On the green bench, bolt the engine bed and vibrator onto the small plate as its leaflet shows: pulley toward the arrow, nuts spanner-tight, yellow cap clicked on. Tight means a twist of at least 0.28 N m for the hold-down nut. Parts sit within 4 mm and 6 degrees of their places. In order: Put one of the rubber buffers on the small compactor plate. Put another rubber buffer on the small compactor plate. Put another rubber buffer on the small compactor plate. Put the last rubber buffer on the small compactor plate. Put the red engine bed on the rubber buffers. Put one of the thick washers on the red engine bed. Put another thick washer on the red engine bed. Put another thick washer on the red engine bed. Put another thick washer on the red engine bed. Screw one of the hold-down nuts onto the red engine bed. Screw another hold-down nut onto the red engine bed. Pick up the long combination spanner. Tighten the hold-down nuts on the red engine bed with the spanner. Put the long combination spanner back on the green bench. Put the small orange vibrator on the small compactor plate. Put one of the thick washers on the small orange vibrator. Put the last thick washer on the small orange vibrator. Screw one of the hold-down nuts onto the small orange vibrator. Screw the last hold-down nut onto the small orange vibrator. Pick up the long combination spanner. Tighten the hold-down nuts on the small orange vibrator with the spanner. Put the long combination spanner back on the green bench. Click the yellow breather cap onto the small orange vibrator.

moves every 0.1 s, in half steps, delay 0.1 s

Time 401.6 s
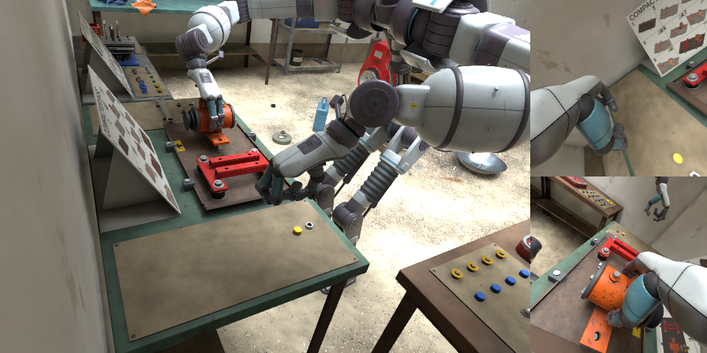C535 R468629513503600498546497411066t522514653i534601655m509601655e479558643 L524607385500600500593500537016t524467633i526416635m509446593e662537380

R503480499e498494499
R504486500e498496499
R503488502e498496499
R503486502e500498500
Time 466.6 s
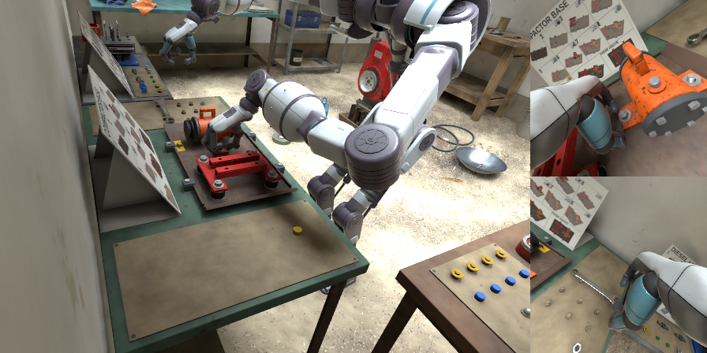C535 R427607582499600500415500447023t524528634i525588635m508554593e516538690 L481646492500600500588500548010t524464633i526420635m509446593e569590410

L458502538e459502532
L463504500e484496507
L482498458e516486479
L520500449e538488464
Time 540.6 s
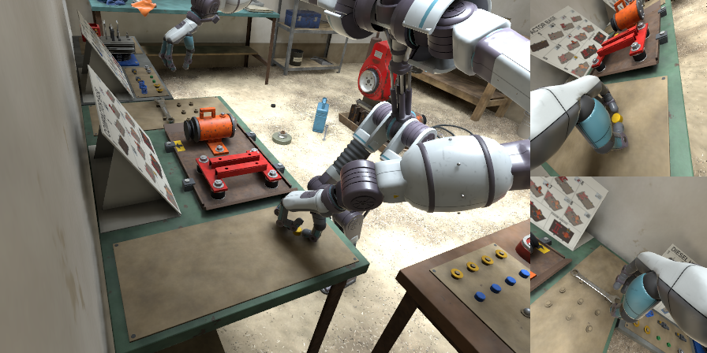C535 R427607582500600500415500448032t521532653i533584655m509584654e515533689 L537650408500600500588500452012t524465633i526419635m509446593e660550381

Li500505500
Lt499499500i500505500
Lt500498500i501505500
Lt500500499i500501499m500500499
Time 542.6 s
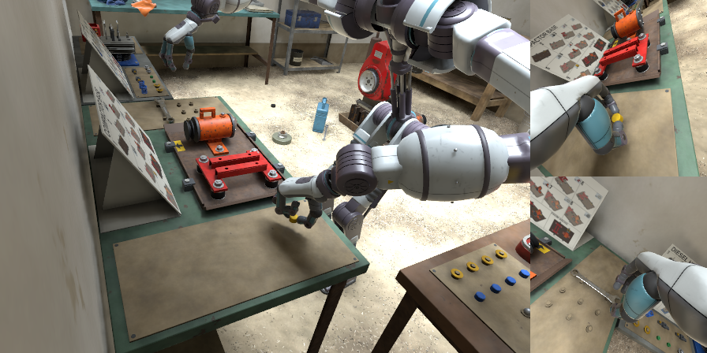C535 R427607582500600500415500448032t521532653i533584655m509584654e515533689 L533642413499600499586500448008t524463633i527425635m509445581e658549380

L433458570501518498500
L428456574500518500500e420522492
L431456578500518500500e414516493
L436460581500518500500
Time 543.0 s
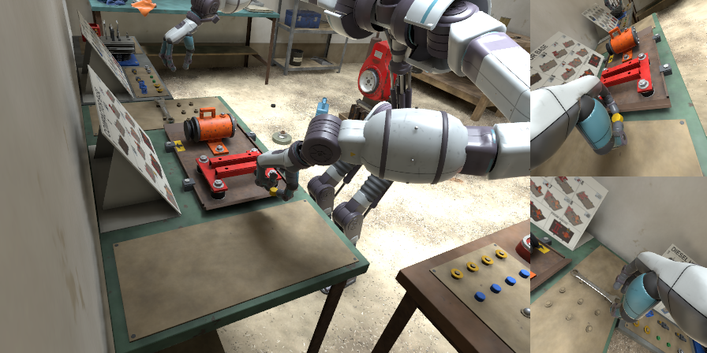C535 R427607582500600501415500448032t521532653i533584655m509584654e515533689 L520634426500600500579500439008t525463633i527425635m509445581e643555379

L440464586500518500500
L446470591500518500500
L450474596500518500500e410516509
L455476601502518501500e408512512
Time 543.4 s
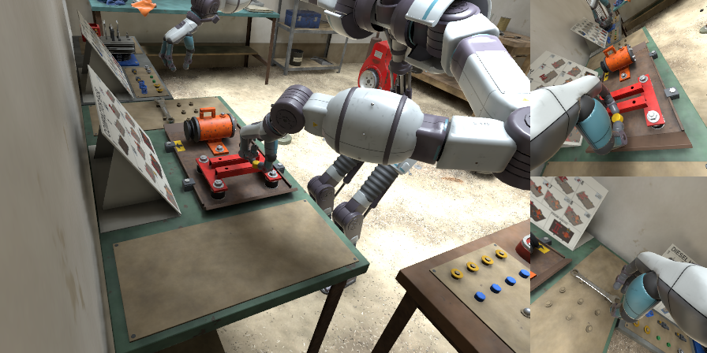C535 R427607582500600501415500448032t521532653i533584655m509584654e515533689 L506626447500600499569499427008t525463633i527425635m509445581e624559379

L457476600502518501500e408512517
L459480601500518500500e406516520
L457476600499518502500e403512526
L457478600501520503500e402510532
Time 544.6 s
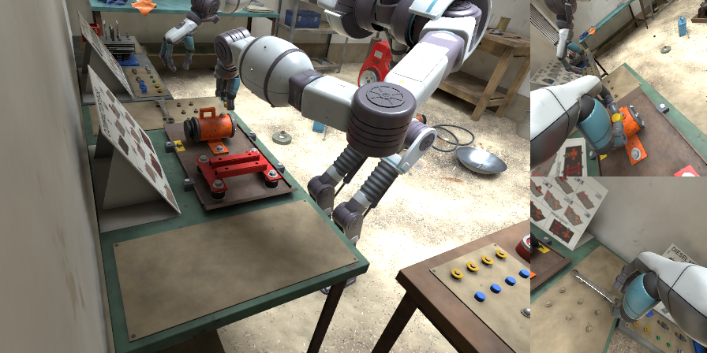C535 R427607582500600501415500448032t521532653i533584655m509584654e515533689 L480613509500600500536500407008t525463633i527425635m509445581e563564402

L487504532
L495508513
L500506504
hold
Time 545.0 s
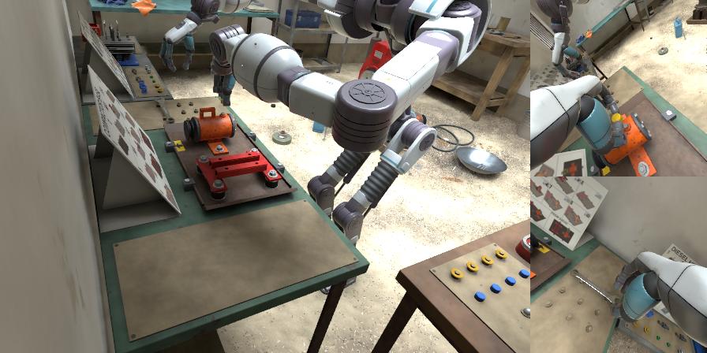C535 R427607582500600500415500448032t521532653i533584655m509584654e515533689 L477613517499600500532500405008t525463633i527425635m509445581e556565408

L500500500500502500500
hold
hold
L500502500
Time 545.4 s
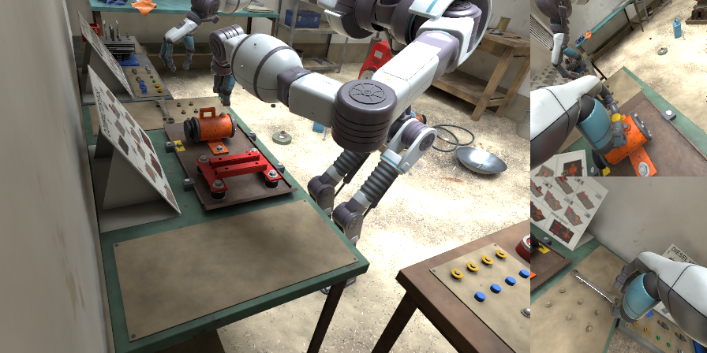C535 R427607582500600500415500448032t521532653i533584655m509584654e515533689 L477614517499600500531500405008t525463633i527425635m509445581e556565408

L499506497
L497510496
L497512496
L497512498
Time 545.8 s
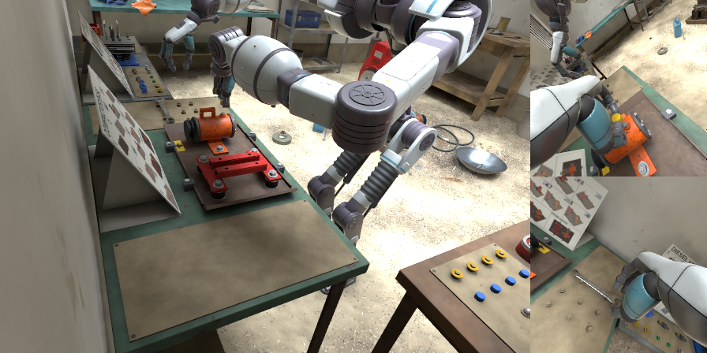C535 R427607582500600500415500448032t521532653i533584655m509584654e515533689 L476615516499600500531500405008t525463633i527425635m509445581e556566408

L498512499
L500512500
L500512500
L500510500
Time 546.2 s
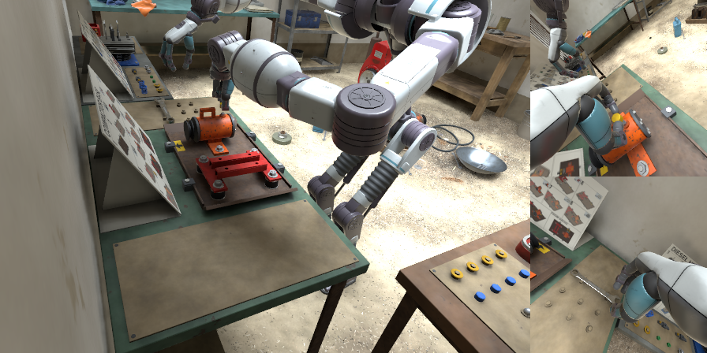C535 R427607582500600500415500448032t521532653i533584655m509584654e515533689 L476618516499600500531500405008t525463633i527425635m509445581e556567408

L500510500
L500510500e498498499
L500512500
L500510500
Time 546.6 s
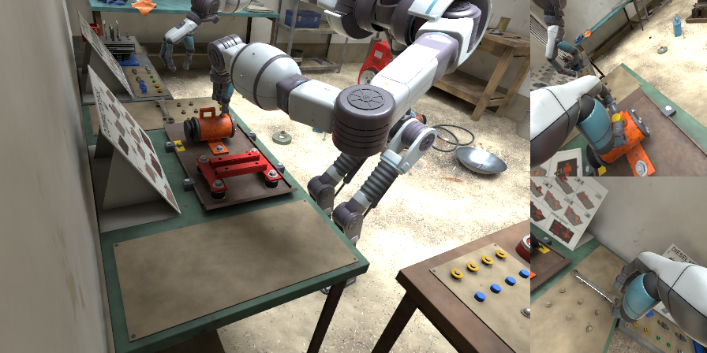C535 R427607582500600500415500448032t521532653i533584655m509584654e515533689 L476620516499600500531500405008t525463633i527425635m509445581e557568408

L500510500
L500510500
L502508501
L500506500
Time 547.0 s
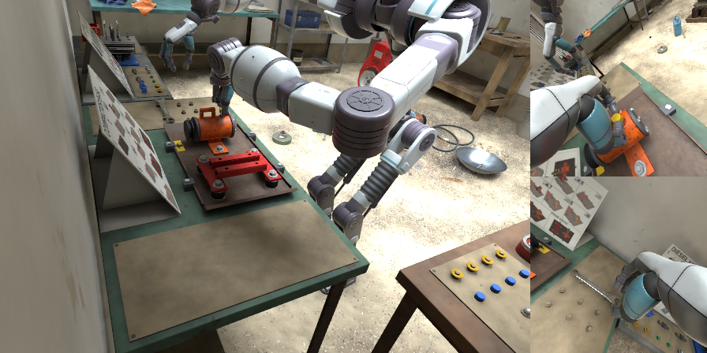C535 R427607582500600500415500448032t521532653i533584655m509584654e515533689 L476622516499600500531500405008t525463633i527425635m509445581e557569408

L500506500
L500508500
L500506500
hold
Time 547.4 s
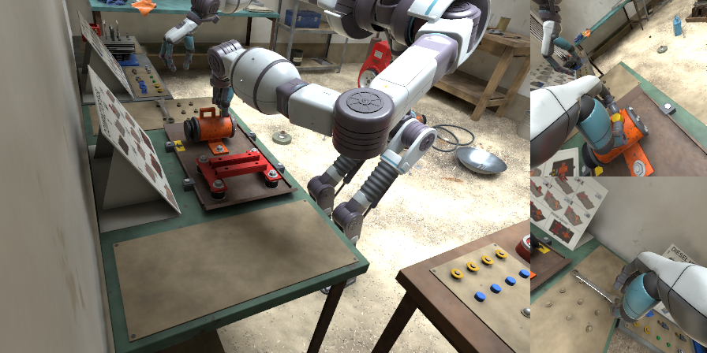C535 R427607582500600500415500448032t521532653i533584655m509584654e515533689 L476624516499600500531500405008t525463633i527425635m509445581e557570409

hold
Lt501497500
Lt500499500i500501499
Lt500501500i500499500
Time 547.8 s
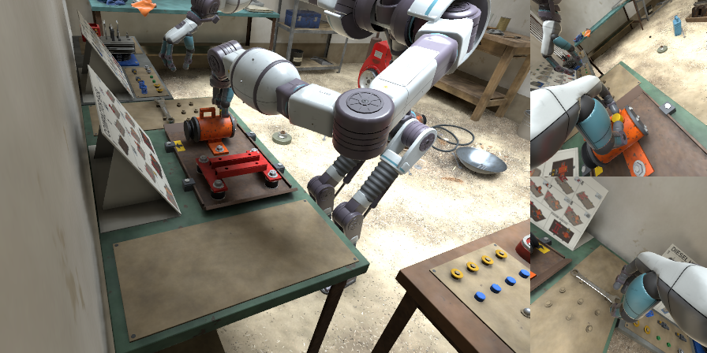C535 R427607582500600500415500448032t521532653i533584655m509584654e515533689 L476624516499600500531500405008t525463633i527425635m509445581e557570409

hold
Li500499500
Lt500501500i500499500
Lt500503500i500498500
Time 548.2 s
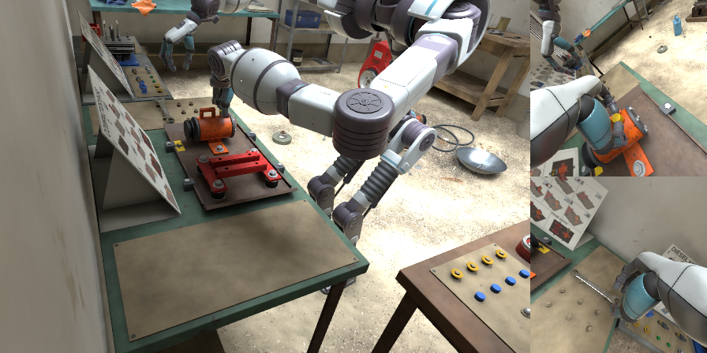C535 R427607582500600500415500448032t521532653i533584655m509584654e515533689 L476624516499600500531500405010t525464633i526423636m509445581e557570409

Lt500505500i499496500
Lt500503500i499495500m500501502
Lt499500500m500501507
Lt500498500m500501509
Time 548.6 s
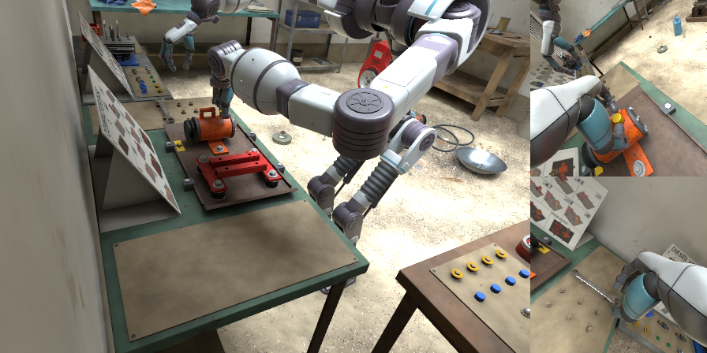C535 R427607582500600500415500448032t521532653i533584655m509584654e515533689 L476624516499600500531500405016t525468633i526419636m509445582e557570409

L500490500m500500508
L500478500m500500505
L500472500t500499500m500500503
L500474500
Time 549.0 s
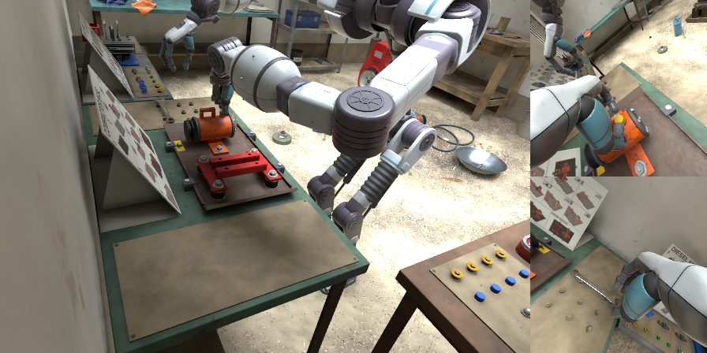C535 R427607582500600500415500448032t521532653i533584655m509584654e515533689 L476621516499600500531500405014t524467633i526418636m509446591e557569408

L500482500
hold
hold
Li500502500
Lt500496500i501505500
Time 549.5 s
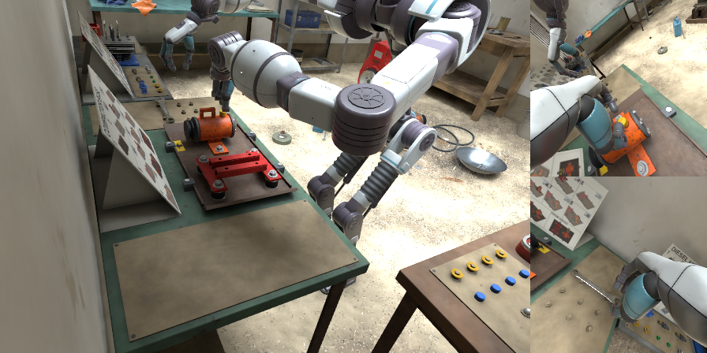C535 R427607582500600500415500448032t521532653i533584655m509584654e515533689 L476618516499600500531500405014t524466633i526418636m509446592e556567408

Lt500493500i501508500
Lt500490500i501505500
Lt500492500i501505500
Lt500503499i500502499
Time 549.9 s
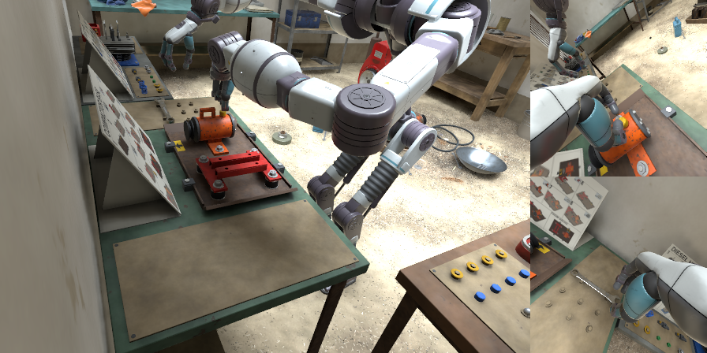C535 R427607582500600500415500448032t521532653i533584655m509584654e515533689 L476618516499600500531500405002t524458633i527425636m509446592e556567408

Lt500499497i501508496m500500498
Lt500502500i500502500m500500501
Lt500497501
Lt500497502
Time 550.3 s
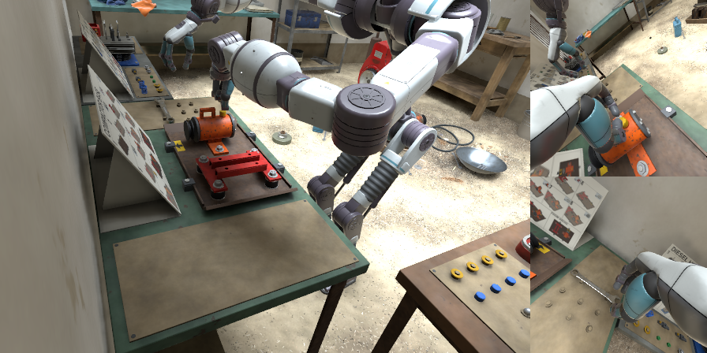C535 R427607582500600500415500448032t521532653i533584655m509584654e515533689 L476618516499600500531500405000t524458632i527430634m509446592e556567408

Lt500494498i501506498m500500498
Lt499500500i499500500m500499500
Lt499500500i500499500
Lt500501501m500500501
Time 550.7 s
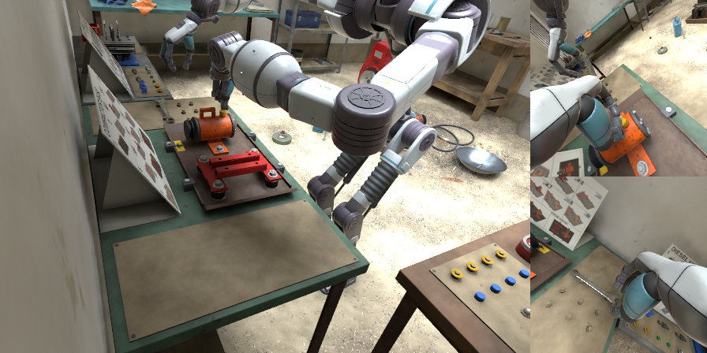C535 R427607582500600500415500448032t521532653i533584655m509584654e515533689 L476618516499600500531500405000t524455632i527431635m509446592e556567408

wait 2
L500502500
L501506498
L501508498
L501508498
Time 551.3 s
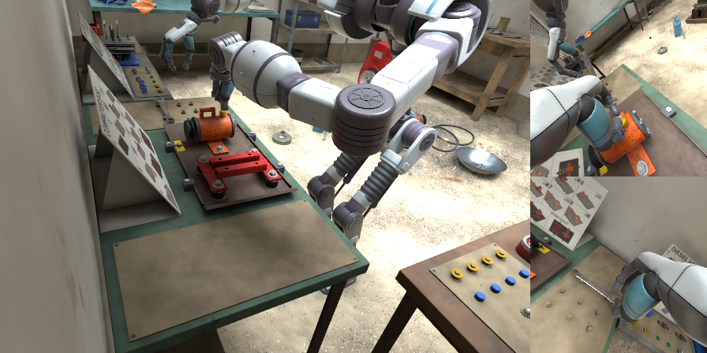C535 R427607582500600500415500448032t521532653i533584655m509584654e515533689 L476618516499600500531500405000t524455633i527429635m509446593e556568408

L500508500
L500508500
L500508500
L498508499
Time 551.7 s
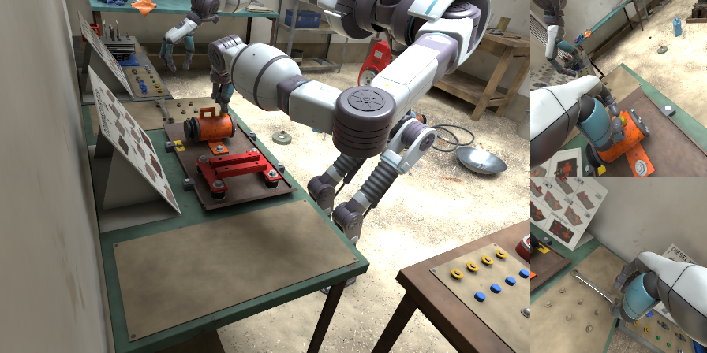C535 R427607582500600500415500448032t521532653i533584655m509584654e515533689 L476620516499600500531500405000t524455633i527429635m509446593e557569408

L500506500
L500506500
L500508500
L500510500i499499501e500496500
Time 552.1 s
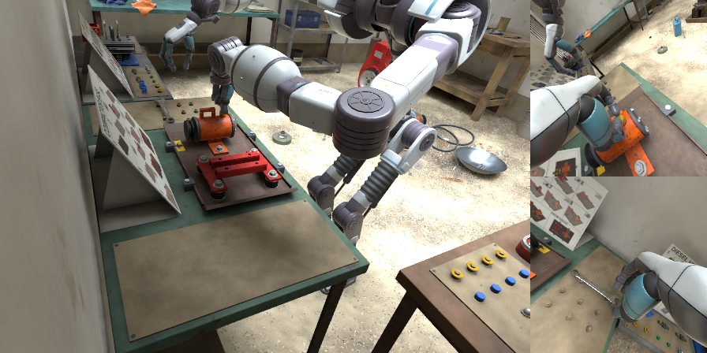C535 R427607582500600500415500448032t521532653i533584655m509584654e515533689 L476621516499600500531500405000t524455633i527429634m509446593e557569408

L501512498t500500501
L501514498i499499502
L501518498
L501520498t500501501i499498502
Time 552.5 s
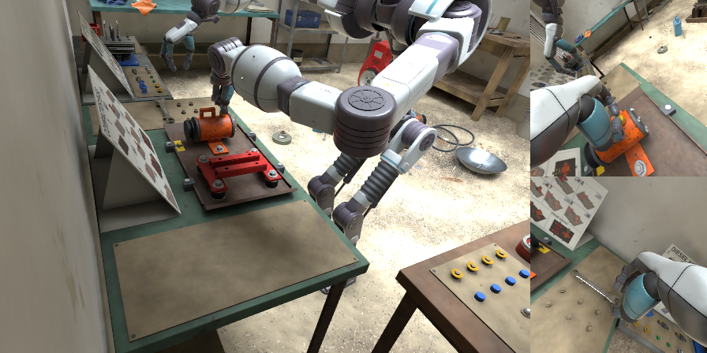C535 R427607582500600500415500448032t521532653i533584655m509584654e515533689 L476621516499600500531500405000t524455633i527429634m509446593e557569408

R498502499 L498502499t500499500i500500501m500500499
Lt500496499i500502500m500500496
Lt501496498i501503499
L501502498t501496498m500500496
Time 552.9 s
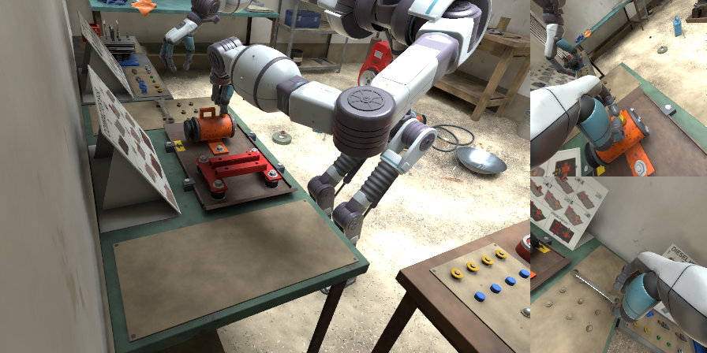C535 R427607582500600500415500448032t521532653i533584655m509584654e515533689 L476621516499600500531500405000t524454633i527430634m509446591e557569408

Li500502499m500500496
Lt500499500i500502500m500500496
L500496500t499504502i499497502m500500506
L501478498
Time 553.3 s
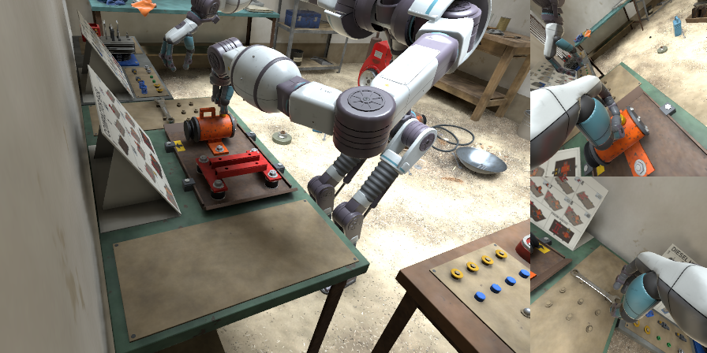C535 R427607582500600500415500448032t521532653i533584655m509584654e515533689 L476622516499600500531500405000t525450631i528432633m509446586e557569408

L505462491500498500500
L511454467500490500500
L522458441501480498500t500503500i500498500
L531472416501472498500t500506500i499495500e572474442
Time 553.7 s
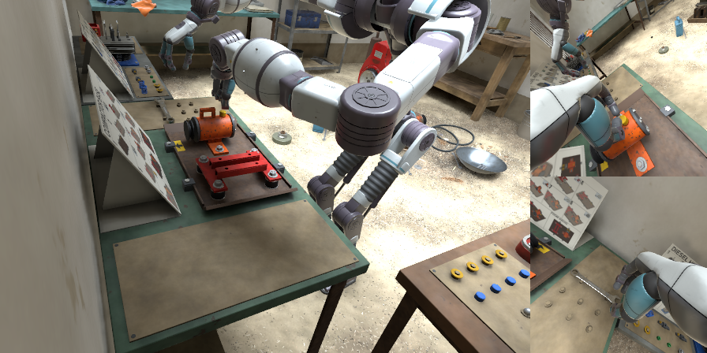C535 R427607582500600500415500448032t521532653i533584655m509584654e515533689 L477615513499600500534500406000t524454633i527429635m509446593e559566405

L535488405500468500500t500509500i499492500e584476440
L534494402500466500500t500511502i498490500e592484442
L536498403501466498500t500511502i498489500e596488448
L536498403500466500500t501511501i499489500e597486454
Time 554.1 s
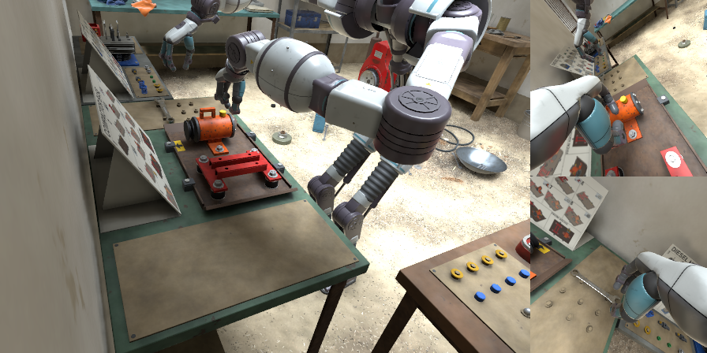C535 R427607581500600500415500448032t521532653i533584655m509584654e515533689 L484611494499600500555500417009t524463633i526421635m509446593e577561393

L536496403498466499500t500511502i498489502e596484460
L536498403498464499500t499511507i498489507e596484464
L534498402500464500500t497508508i498492509e595482471
L536500403501466498500t497504505i498495506
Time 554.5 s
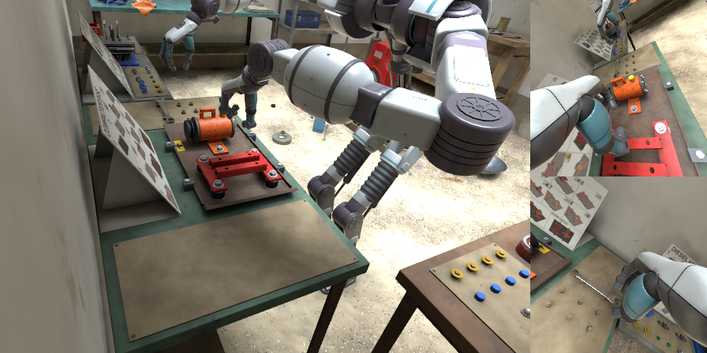C535 R427607582500600500415500448032t521532653i533584655m509584654e515533689 L492610473500600500575500434030t524477637i524407638m509446593e598558383

L534498402498466499500t498502502
L536498403498466499500t500501502
L536496403500466500500t501501501
L536496403500466500500e583474492
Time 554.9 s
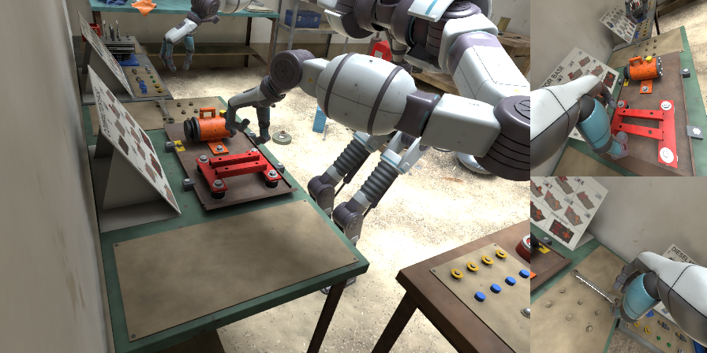C535 R427607582500600500415500448032t521532653i533584655m509584654e515533689 L500609451500600500590500456037t521481643i522402644m509446593e618555379

L536496403498466499500e579472494
L534498402498466499500e574476498
L534498402500464500500e572478502
L534498402500464500500
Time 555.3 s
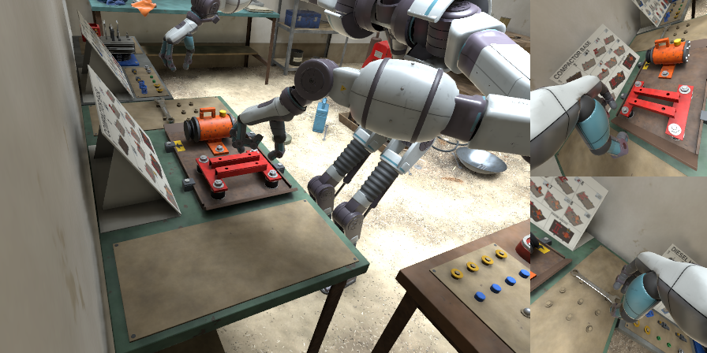C535 R427607582500600500415500448032t521532653i533584655m509584654e515533689 L507609430500600500598500480038t522482643i522402644m509446593e636549377

L536498403498466499500
L536498403498466499500
L535496405498466499500
L534496407498466499500
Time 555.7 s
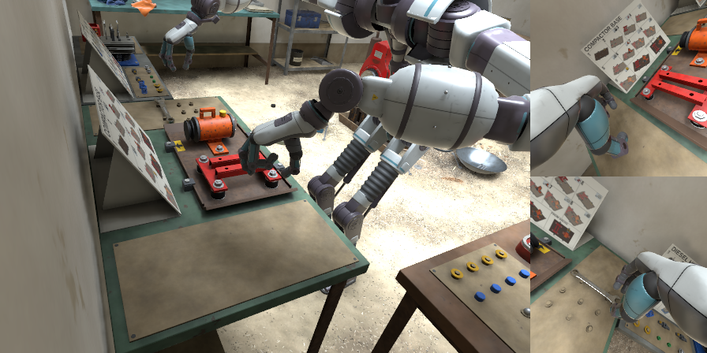C535 R427607582500600500415500448032t521532653i533584655m509584654e515533689 L515608409500600501600500506038t522482643i522402644m509446593e650545378

L533498413500468500500
L528500426500474500500
L521498443498480499500
L514498459498486499500
